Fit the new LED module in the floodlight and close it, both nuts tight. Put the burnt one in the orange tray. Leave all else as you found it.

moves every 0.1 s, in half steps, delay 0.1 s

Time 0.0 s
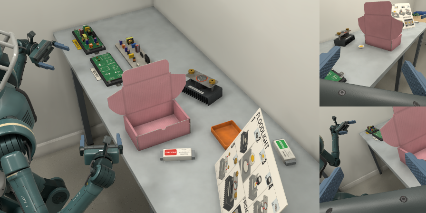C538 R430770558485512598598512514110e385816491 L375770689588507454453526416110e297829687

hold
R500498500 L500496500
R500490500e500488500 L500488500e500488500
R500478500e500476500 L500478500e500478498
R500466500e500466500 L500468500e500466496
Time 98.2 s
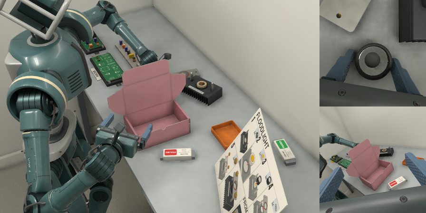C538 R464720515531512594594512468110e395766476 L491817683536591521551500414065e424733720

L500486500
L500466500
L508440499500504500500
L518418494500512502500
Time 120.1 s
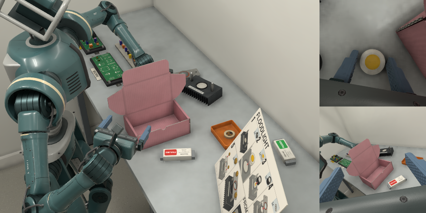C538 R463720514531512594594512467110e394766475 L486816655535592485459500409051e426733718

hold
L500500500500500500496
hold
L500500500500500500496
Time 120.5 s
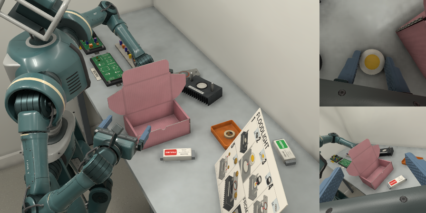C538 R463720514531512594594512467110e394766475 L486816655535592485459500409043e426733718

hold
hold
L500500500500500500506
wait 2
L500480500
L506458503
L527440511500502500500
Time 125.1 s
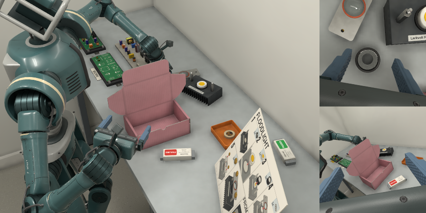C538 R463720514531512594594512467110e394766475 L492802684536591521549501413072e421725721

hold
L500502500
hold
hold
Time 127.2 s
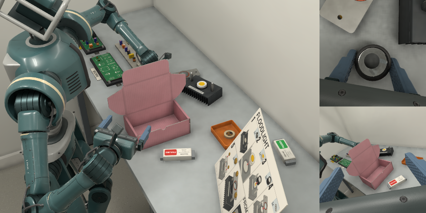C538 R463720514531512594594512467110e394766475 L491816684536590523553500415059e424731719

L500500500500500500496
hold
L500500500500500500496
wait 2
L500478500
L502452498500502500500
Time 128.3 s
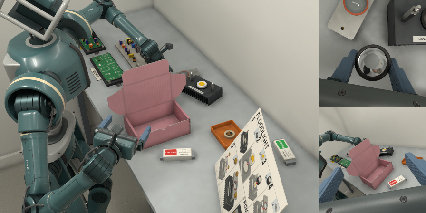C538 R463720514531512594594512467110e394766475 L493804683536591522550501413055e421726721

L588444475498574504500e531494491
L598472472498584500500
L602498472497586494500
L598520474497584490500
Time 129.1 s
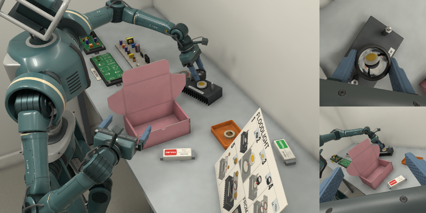C538 R463720514531512594594512467110e394766475 L526796674537591481455500411055e437730713

hold
hold
hold
L502510498
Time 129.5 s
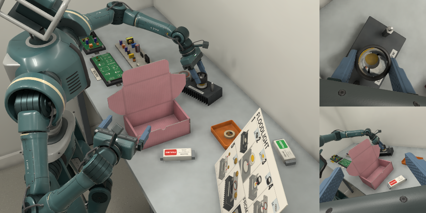C538 R463720514531512594594512467110e394766475 L527798674538590480453500412055e437731712

L504520498
L504526498
L502522498500500500514
L500514498
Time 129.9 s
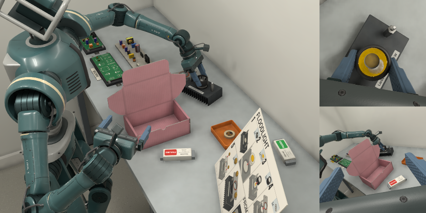C538 R463720514531512594594512467110e394766475 L528802674538590480452500412055e438733712

L500504500
hold
hold
hold
L500478500
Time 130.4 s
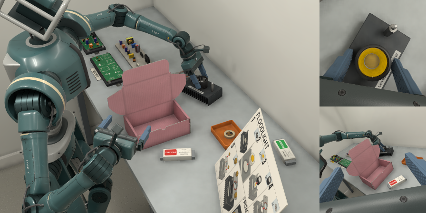C538 R463720514531512594594512467110e394766475 L528804673538590480453500412069e439733711

L500452504500498502500
L500430522498484504500
L500428542495464507507
L499460572491440507500
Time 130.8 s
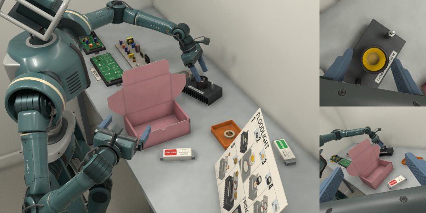C538 R463720514531512594594512467110e394766475 L528795675538591481457499410069e438730713

L495504593489426507500
L476534603494430505500
L457540599500442500500
L436546583508462497500
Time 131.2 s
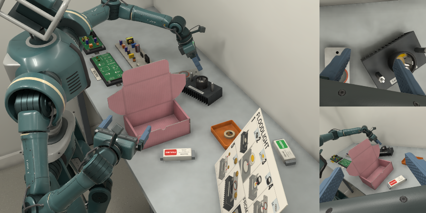C538 R463720514531512594594512467110e394766475 L524794696541591497508493401076e432727716

L428548565514478495500
L444554544512490497500
L466554525508496499500
L487536511504498500500
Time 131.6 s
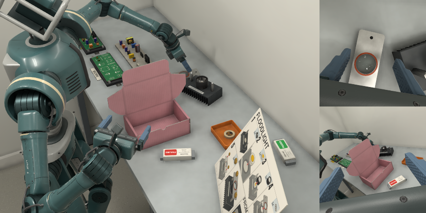C538 R463720514531512594594512467110e394766475 L512804708543590510523499403076e421725721

hold
hold
hold
hold
L504514500
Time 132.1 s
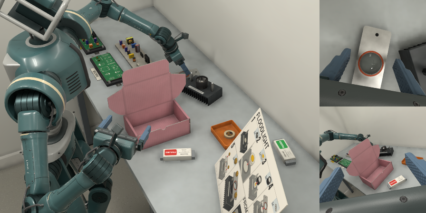C538 R463720514531512594594512467110e394766475 L511807709543590511524500403076e421725721

L506528499
L504536500
L502536500
L500532500e514508495
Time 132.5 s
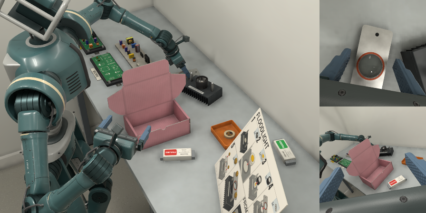C538 R463720514531512594594512467110e394766475 L512811709543590511524500403076e423728720

L500524500
L502512500
hold
hold
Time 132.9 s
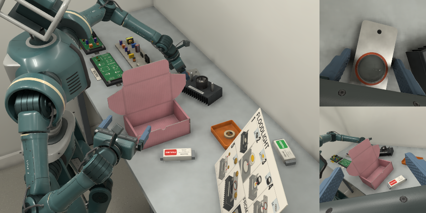C538 R463720514531512594594512467110e394766475 L512817709543590511524501403076e425729719

L500500500500500500460
L500500500500500500460
L500500500500500500460
L500500500500500500460
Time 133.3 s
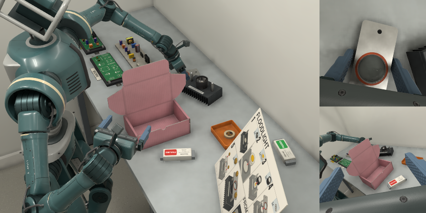C538 R463720514531512594594512467110e394766475 L512817709543590511524501403063e425729719

L500500500500500500460
L500500500500500500490
L500500500500500500490
L500500500500500500490
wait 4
L500478500
L500452498500502500500
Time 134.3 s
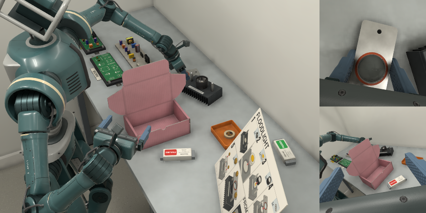C538 R463720514531512594594512467110e394766475 L512817709543590511524501403058e425729719

L505422489500508502500
L510406477498518504500
L522404456499534506500
L532416435501552506500
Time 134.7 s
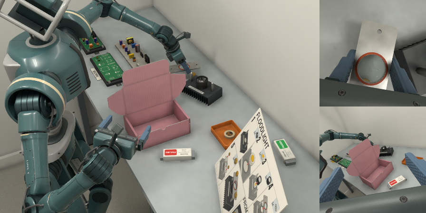C538 R463720514531512594594512467110e394766475 L513803707542590508518501402058e422724721

L542442412501570506500
L546470399498580502500
L552492392496584496500
L550506397495582492500
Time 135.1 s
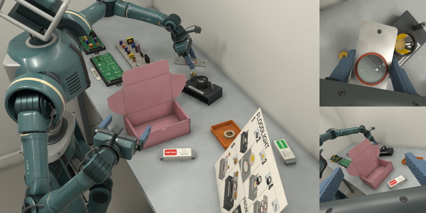C538 R463720514531512594594512467110e394766475 L521790690537592489471500404058e429725718

L538524420497564492500e555524464
L525536447497544492500
L512526477499522494500
hold
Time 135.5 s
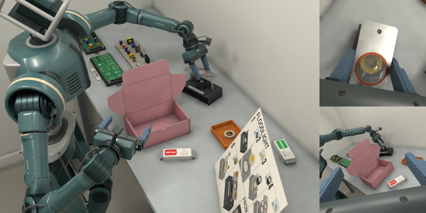C538 R463720514531512594594512467110e394766475 L529793673531590471432500426058e441731711

hold
hold
hold
L498506500
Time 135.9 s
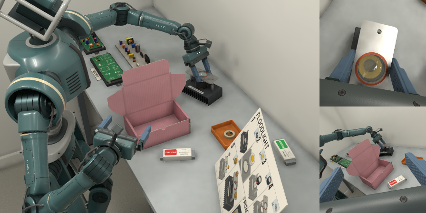C538 R463720514531512594594512467110e394766475 L529796671531590469428501431058e441732710

L496514498498498500500
L498518498
L500516500
L500518500
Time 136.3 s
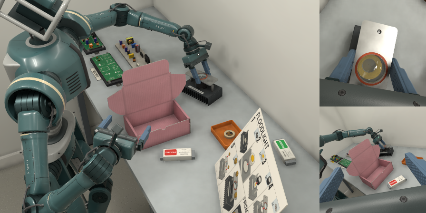C538 R463720514531512594594512467110e394766475 L529798671531590468429500430058e441732710

L500522500
L500518500
hold
hold
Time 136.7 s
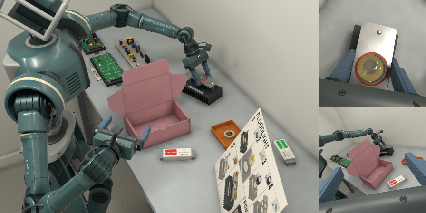C538 R463720514531512594594512467110e394766475 L529800671532589468428500430058e441733710

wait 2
L498508500504502504500
L498506502
L498508502502504504500
hold
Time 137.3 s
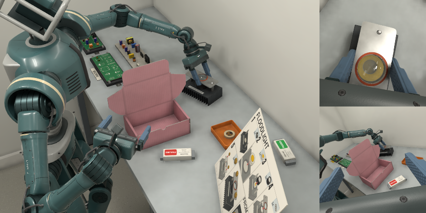C538 R463720514531512594594512467110e394766475 L529800671532589468428501431058e441733710

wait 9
L496506502
hold
L494506503
hold
L494506505
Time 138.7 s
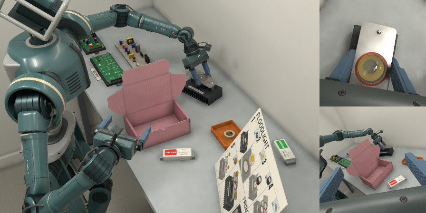C538 R463720514531512594594512467110e394766475 L529800671532589467427500431058e441733710

L496508502
hold
L498508502
hold
L498510500
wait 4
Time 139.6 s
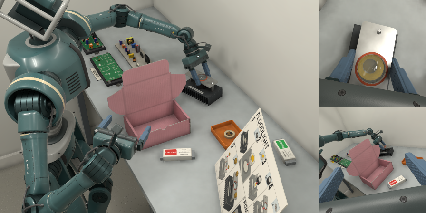C538 R463720514531512594594512467110e394766475 L529800671532589467427500431058e441734710

L500508500500498500500
L500508500498498498500
L500506500498500496500
L502504500498500496500
L502504500498500498500
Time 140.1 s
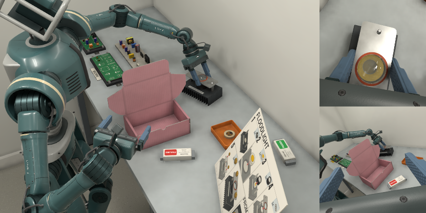C538 R463720514531512594594512467110e394766475 L529800671534587465428500431058e440734710

hold
hold
hold
hold
L500502500500500500516
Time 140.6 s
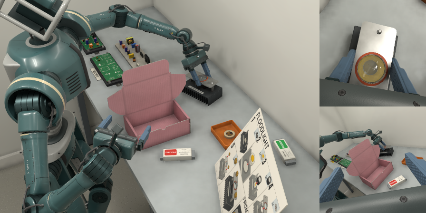C538 R463720514531512594594512467110e394766475 L529801671535586464428501431058e439734711

hold
hold
L500500500
L500490500
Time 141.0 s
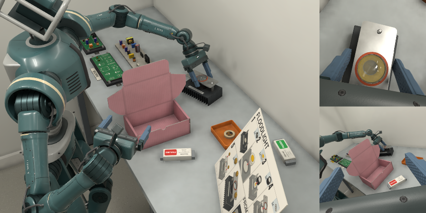C538 R463720514531512594594512467110e394766475 L529801671535586464428500431074e439734711

L500470500
L494446505501494506500
L485426514497482514500
L471428529496462524500
